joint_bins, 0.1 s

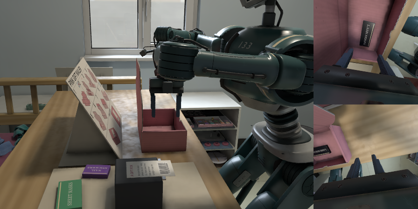R joints 92 80 -81 133 98 -98 54, 313 -300 152, -1 0 -100, 0 -100 0, 35. L joints 97 7 -93 105 96 -92 5, 340 -30 119, 1 10 -99, -100 4 0, 72. Torso joints 336. Base. Camera 484 910 458, -11 -94 -31, -99 11 2

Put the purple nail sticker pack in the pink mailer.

128 128 128 128 128 128 128 81 127 147 130 142 127 130 122 183 128 128 128 128
